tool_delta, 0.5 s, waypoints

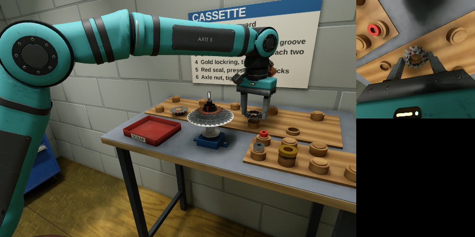R 229 291 636, 0 100 0, -71 0 71, 61. Base. Camera 351, -4 41 91, 100 10 0

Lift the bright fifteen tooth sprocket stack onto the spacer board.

R499500513500500500490 B500500500
